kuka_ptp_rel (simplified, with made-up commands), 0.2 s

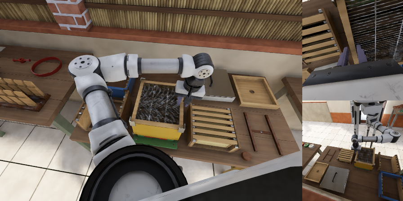R joints -20 91 89 124 90 95 99, 543 -249 193, 4 9 -100, 39 91 9, 25. Torso joints 668. Base. Head -15 54. Camera 240 -19 709, 56 -15 -81, -26 -97 0

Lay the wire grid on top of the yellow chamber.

PTP_REL {A1 -0.05, A2 0.33, A3 -0.56, A4 0.05, A5 -0.58, A6 0.29, A7 -0.01}
GRIP(25.6)
